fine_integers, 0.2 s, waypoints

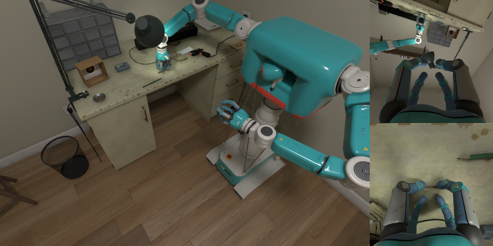R 363 -618 775, -1 -1 -100, 70 -71 -1, 34, tips 0 -24 123, 23 0 123, 0 23 123, -24 0 123. L 416 -21 936, 12 -99 -5, 49 10 -87, 28, tips 0 21 123, 20 0 123, 0 -21 123, -21 0 123. Camera 881 372 1540, -37 -52 -77, -82 57 1
36324,-61846,77451,29045,11965,-246,3354,0,-2374,12305,2330,0,12283,0,2321,12288,-2360,0,12333,41572,-2088,93563,3980,19708,-18119,2807,0,2074,12313,2047,0,12331,0,-2073,12319,-2133,0,12300

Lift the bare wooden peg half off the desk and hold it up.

36214,-61703,77011,29044,11964,-245,2434,0,-2025,12156,1931,0,12134,0,1872,12138,-1763,0,12084,41582,-2091,93558,3979,19710,-18119,2828,0,2084,12313,2060,0,12328,0,-2057,12331,-2120,0,12292
